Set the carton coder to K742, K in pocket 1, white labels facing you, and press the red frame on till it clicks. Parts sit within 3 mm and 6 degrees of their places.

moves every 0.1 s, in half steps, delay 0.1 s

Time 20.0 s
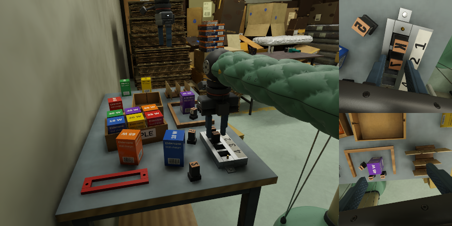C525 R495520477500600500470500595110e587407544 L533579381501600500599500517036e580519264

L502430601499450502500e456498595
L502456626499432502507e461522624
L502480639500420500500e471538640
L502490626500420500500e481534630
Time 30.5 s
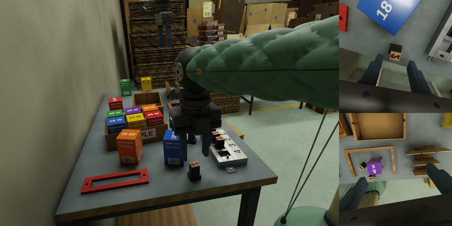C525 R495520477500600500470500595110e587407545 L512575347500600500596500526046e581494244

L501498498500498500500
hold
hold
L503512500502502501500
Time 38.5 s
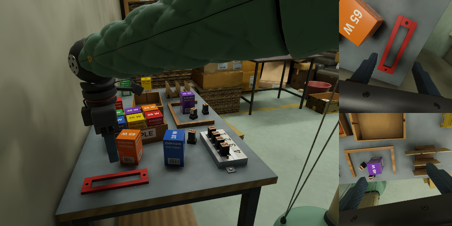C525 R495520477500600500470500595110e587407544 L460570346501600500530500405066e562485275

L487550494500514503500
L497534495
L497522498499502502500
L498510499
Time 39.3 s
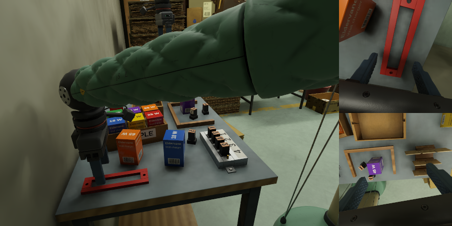C525 R495520477500600500470500595110e587407545 L454583345500600500517500401066e561493284

L498538499e494528553
L500542500
L501528498
L503514500
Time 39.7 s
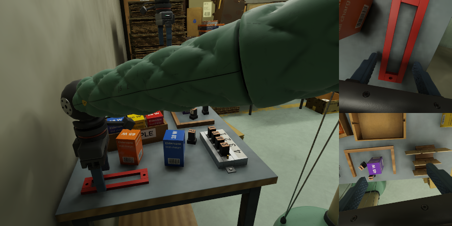C525 R495520477500600500470500595110e587407544 L453589345500600500517500402066e561496287

L502500497
hold
L504496498
L503496500500500500460
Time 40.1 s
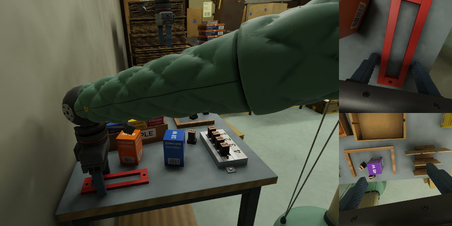C525 R495520477500600500470500595110e587407545 L453591345500600500517500401066e561497288

L503496500500500500460
L503496500500500500460
L504496498500500500460
L504496498500500500490
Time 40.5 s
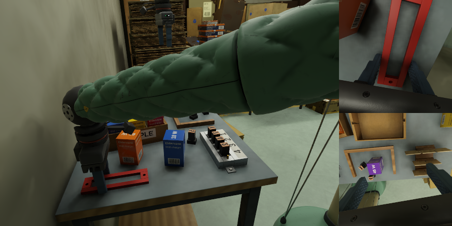C525 R495520477500600500470500595110e587407545 L453591345500600500517500401051e561497288

L504496498500500500490
L503496500500500500490
hold
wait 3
L513476500
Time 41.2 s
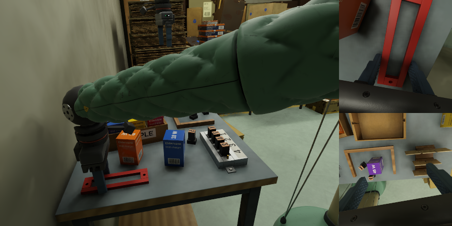C525 R495520477500600500470500595110e587407545 L453591345500600500517500401051e561497288

L520450500500498500500
L517414501502492501500e491464485
L518392504502486501500e491450483
L535386510500472500500e498450473
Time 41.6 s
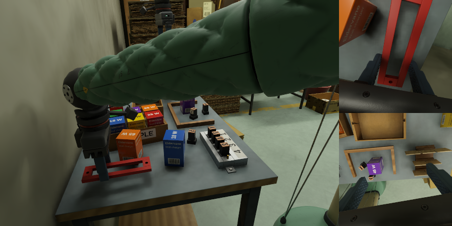C525 R495520477500600500470500595110e587407545 L456579345499600500521500402051e562492281

L560392517501456498500e504456462
L589420526501444498500e513470454
L609450532501436498500e519488454
L621478534500432497500e517500462
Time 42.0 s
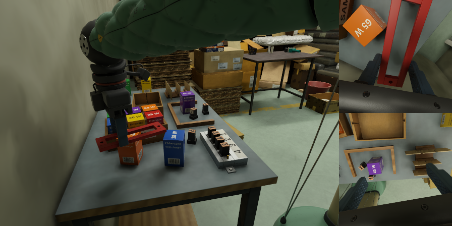C525 R495520477500600500470500595110e587407545 L470560350499600500552501415051e564480268

L627490536500428497500e517506465
L628498537501428498500e517518472
L630498539501426498500e518520474
L630500539501428498500e515522481
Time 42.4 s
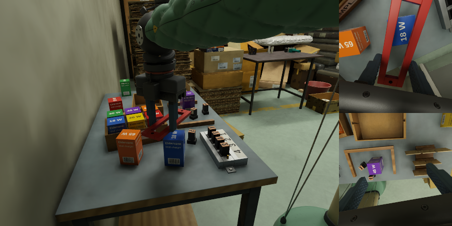C525 R495520477500600500470500595110e587407545 L496558357499600500588501453051e570480257

L631504537500432497500e514528486
L630512539501438498500e512534491
L622524535501446498500
L597544528500458497500
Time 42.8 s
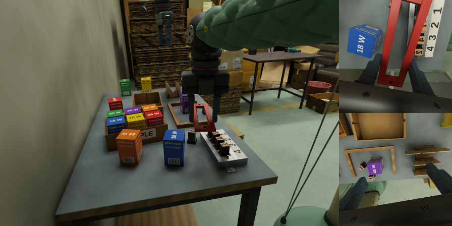C525 R495520477500600500470500595110e587407545 L523560365499600500600501499051e574484251

L568556520500472497500
L535554510500486500500
L516548502
L506532499
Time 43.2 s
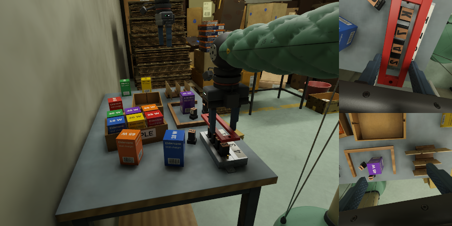C525 R495520477500600500470500595110e587407544 L535571369500600500599500517051e576493252

L503522500
hold
L503500500
hold
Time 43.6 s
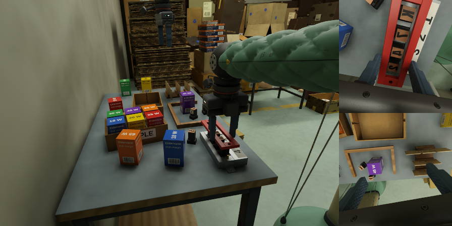C525 R495520477500600500470500595110e587407544 L535576369500600500599500517051e577497252

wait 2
L501500498
L501506498500502500500
L504508498
L504508498
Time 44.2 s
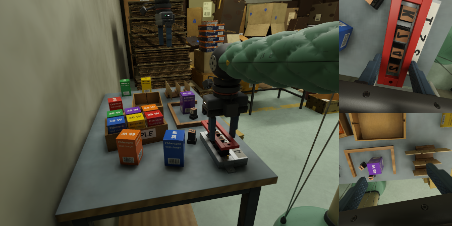C525 R495520477500600500470500595110e587407544 L535576369500600500599500517051e577497252

L503508500
L503510500
L503510500e497504508
L502508497
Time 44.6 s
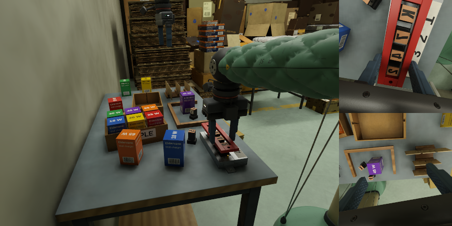C525 R495520477500600500470500595110e587407544 L535579369500600500599500516051e577498253

L502508497
L501508498
L503508500
L503508500
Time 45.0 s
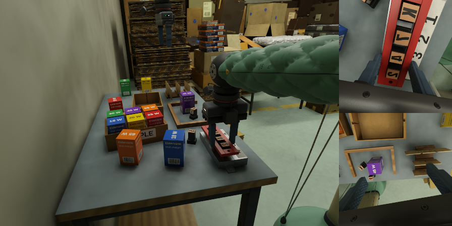C525 R495520477500600500470500595110e587407544 L535581369500600499599500516051e577499253

L503508500
L501508498
L501508498
hold
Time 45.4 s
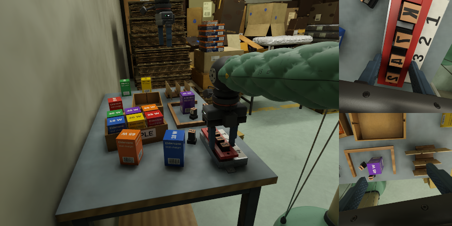C525 R495520477500600500470500595110e587407544 L535584369500600499599500516051e577500253

hold
hold
L503502500
L503506500
L504508498
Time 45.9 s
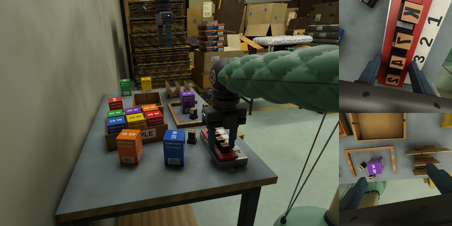C525 R495520477500600500470500595110e587407544 L535585369500600500599500516051e577501254

L504512498500500500500
L504516498
L504518498
hold
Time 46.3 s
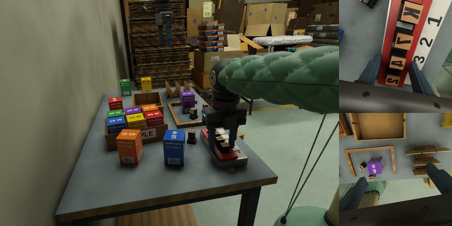C525 R495520477500600500470500595110e587407544 L535585369500600500599500516051e578501253

hold
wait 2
L503508500
L503500500
L503496500
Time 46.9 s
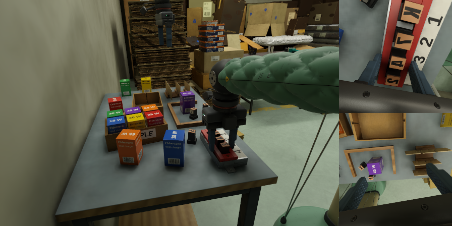C525 R495520477500600500470500595110e586407544 L535585369500600500599500516051e577501254

L503494500
L503492500
hold
hold
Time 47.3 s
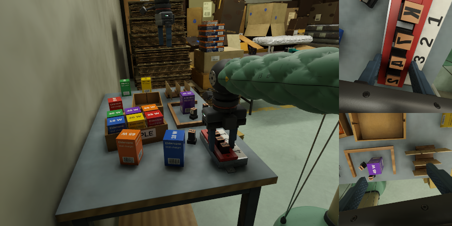C525 R495520477500600500470500595110e587407544 L535585369500600500599500516051e577501253

hold
L503496500
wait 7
L503498500500500500515
hold
hold
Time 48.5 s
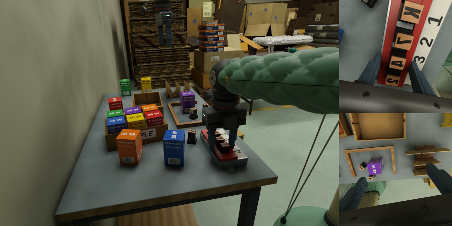C525 R495520477500600500470500595110e587407544 L535585369500600500599500516051e577501253

hold
L502492497
L502472497
L501448498
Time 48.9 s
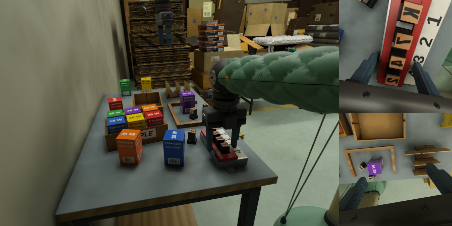C525 R495520477500600500470500595110e587407544 L535584369500600500599500516066e577501253

L503420500
L503400500
L503398500e486448499
L501414498e487454500
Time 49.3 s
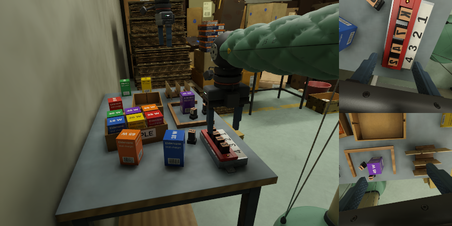C525 R495520477500600500470500595110e587407544 L535567369500600500599500516066e576494251

L503436500e490470503
L504458498e493486505
L501476498e494492508
hold
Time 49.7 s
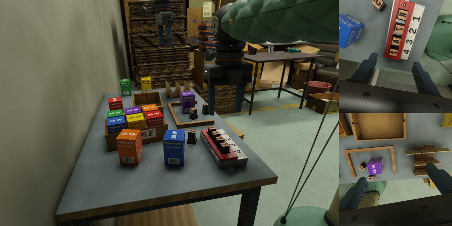C525 R495520477500600500470500595110e587407544 L535555369500600500599500516066e575486250

hold
hold
hold
hold
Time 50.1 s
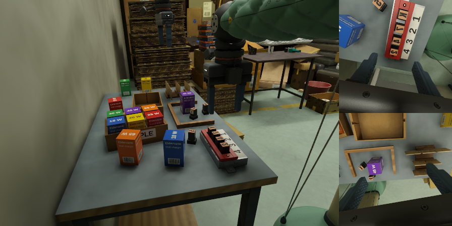C525 R495520477500600500470500595110e587407544 L535555369500600500599500516066e575485250

hold
hold
hold
hold
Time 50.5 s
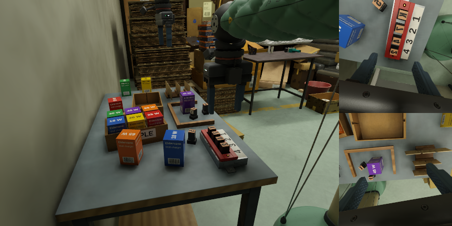C525 R495520477500600500470500595110e587407544 L535555369500600500599500516066e575485250

hold
hold
hold
hold
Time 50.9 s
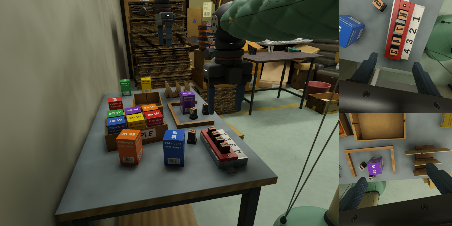C525 R495520477500600500470500595110e587407544 L535555369500600500599500516066e575485250

done
